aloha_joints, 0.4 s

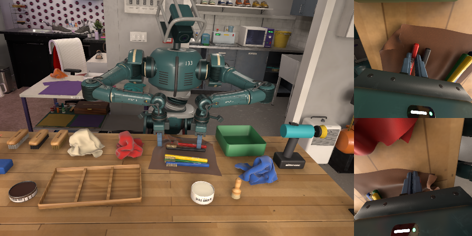R joints 81 32 -92 114 80 -84 -6, 376 -70 14, 1 4 -100, -100 1 -1, 2. L joints 84 37 -95 115 82 -84 -20, 387 112 18, 0 0 -100, 99 -14 0, 12. Torso joints 392. Base. Camera 1350 -55 604, -90 5 -43, 3 100 6
[1.468, 0.645, -1.657, 2.003, 1.432, -1.475, -0.346, 0.11, 1.407, 0.550, -1.610, 1.995, 1.393, -1.473, -0.111, 0.02, 0.392, 0.000, 0.000, 0.000]

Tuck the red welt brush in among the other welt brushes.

[1.471, 0.679, -1.654, 2.012, 1.436, -1.475, -0.371, 0.00, 1.403, 0.550, -1.613, 1.992, 1.388, -1.468, -0.113, 0.06, 0.392, 0.000, 0.000, 0.000]
